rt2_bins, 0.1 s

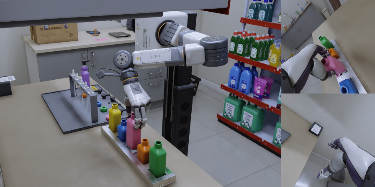R 491 -434 325, 0 0 -100, 100 0 0, 96, tips 15 -12 123, 21 106 124, 4 106 125, -13 107 122, -28 104 102. L 411 516 141, -1 -1 -100, 8 -100 1, 46, tips 16 -15 124, 24 -77 125, 6 -76 125, -10 -43 56, -22 -42 51. Base. Camera 792 1346 640, -40 -83 -39, -90 43 1

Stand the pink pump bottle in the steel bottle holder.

0 128 128 128 128 128 128 0 128 128 128 128 128 128 128 128 128 128 128 128 128 128 128 128 128 128 128 128 128 170 128 128 128 128 128 128 128 128 128 128 128 128 128 128 128 128 128 128
